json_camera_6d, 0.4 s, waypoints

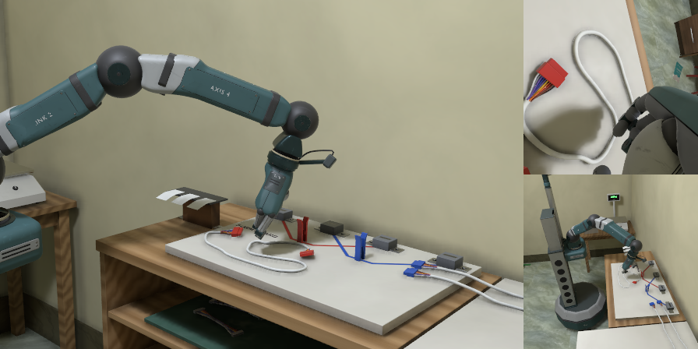R 11 108 1407, -14 67 73, -43 62 -66, 24, tips 16 19 106, 16 74 108, 6 44 74. Base. Camera 505, 2 -97 -24
{"arm": {"position": [0.011, 0.108, 1.407], "rotation": [0.893, 0.401, -0.203, -0.428, 0.621, -0.657], "gripper": 0.024, "thumb": [0.016, 0.019, 0.106], "index": [0.016, 0.074, 0.108], "middle": [0.006, 0.044, 0.074]}, "base": [0.000, 0.000, 0.000]}

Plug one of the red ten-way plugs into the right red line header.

{"arm": {"position": [0.038, 0.107, 1.384], "rotation": [0.981, -0.060, 0.187, 0.165, 0.769, -0.617], "gripper": 0.024, "thumb": [0.016, 0.019, 0.106], "index": [0.016, 0.074, 0.108], "middle": [0.006, 0.044, 0.074]}, "base": [0.000, 0.000, 0.000]}
